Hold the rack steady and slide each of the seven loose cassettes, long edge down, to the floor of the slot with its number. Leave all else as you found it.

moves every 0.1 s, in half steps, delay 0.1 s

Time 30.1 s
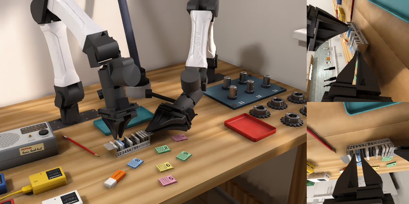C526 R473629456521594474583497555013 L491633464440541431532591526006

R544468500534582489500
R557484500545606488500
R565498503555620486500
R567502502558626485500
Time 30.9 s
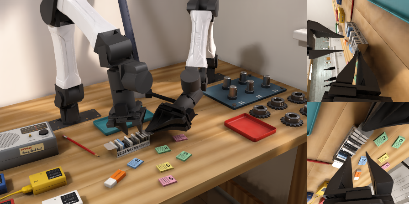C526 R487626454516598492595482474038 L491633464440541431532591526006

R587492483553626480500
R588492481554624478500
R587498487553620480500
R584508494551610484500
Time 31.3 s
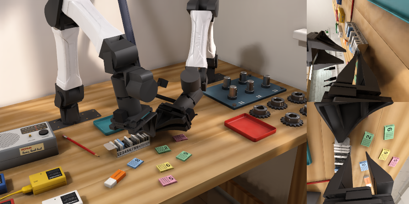C526 R496626453522598503570486430038 L491633464440541431532591526006

R574518497542590486500
R561530497530566487500
R540540505
R519548511515526496500
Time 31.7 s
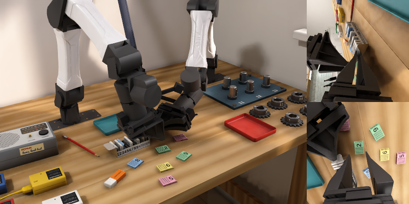C526 R504627452528596507544494411038 L491633464440541431532591526006

R507544514513514500500
R503534512
R504522511
hold
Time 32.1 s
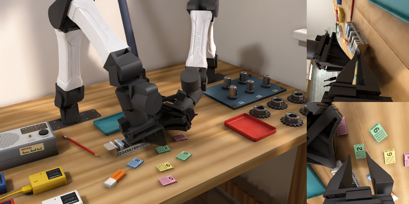C526 R504631453529595509537498407038 L491633464440541431532591526006

hold
hold
R508522506505502498500
R513532501503502497500
R514542498504502495500
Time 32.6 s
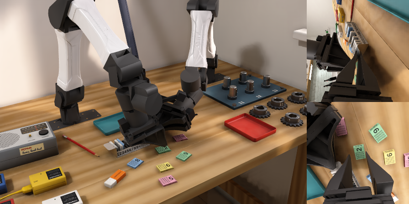C526 R504631453530595509537497407038 L491633464440541431532591526006

R513550500
R508548502503502497500
R505542504
R501532507504502500500
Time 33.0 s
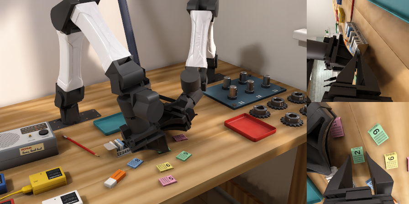C526 R505636452530595509537498407038 L491633464440541431532591526006

R500524509504502500487
R498524508
hold
R497524507505502502500
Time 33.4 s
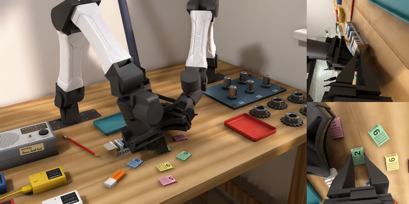C526 R506637452531595509537497407028 L491633464440541431532591526006

R497520507
R502498505503502499496
R505474504501502498500
R501458507503502499500
R494442513504500502500
R484422515504492502500
R473404512501476498500
R448416509498442495500
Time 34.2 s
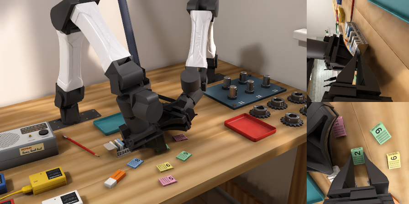C526 R504633453530595511537500407028 L491633464440541431532591526006

R416442510495404491500
R385468507494376489500
R362488503495358487500
R352504502497350492500
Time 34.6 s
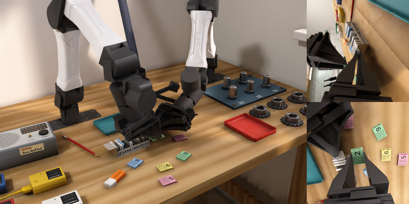C526 R496624451529595515561494421028 L491633464440541431532591526006

R346512500498348495500
R349510494499350493500
R355508486498356495500
R371510478497372497500
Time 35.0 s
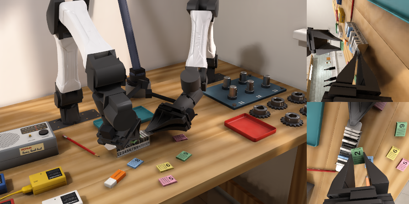C526 R479626449519595526593491465028 L491633464440541431532591526006

R390516476496394498500
R418522487
R444526497502454501500
R464524501504476502500
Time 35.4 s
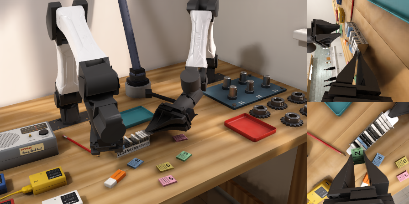C526 R468627446509595530599489504028 L491633464440541431532591526006

hold
R484520506
hold
hold
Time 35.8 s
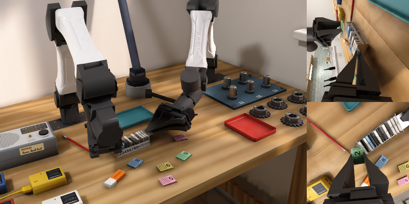C526 R465629446507595530598488514028 L491633464440541431532591526006

hold
R498510504497496501500
R502506505495494498500
R503508508493494497500 L512580532
R500510509493492497500
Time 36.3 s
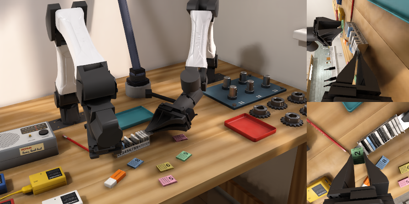C526 R465629446507595531598488515028 L491633464440541431532591526006

R500514509496494498500
R498516508500494500525
R499514506
hold
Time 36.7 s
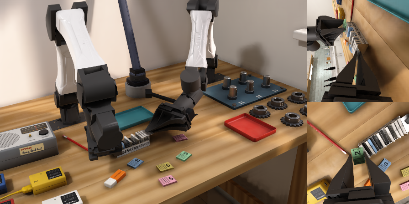C526 R465631448506595531598488515043 L491633464440541431532591526006

hold
R501508503499496497500
R509496495496496474500
R517482488493496448500
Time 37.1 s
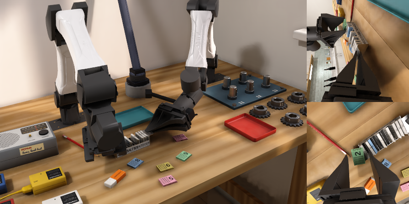C526 R464631448506595531598488516053 L491633464440541431532591526006

R519472482490498416500
R520462476486500390500
R516462474486504377500
R514468480487504371500
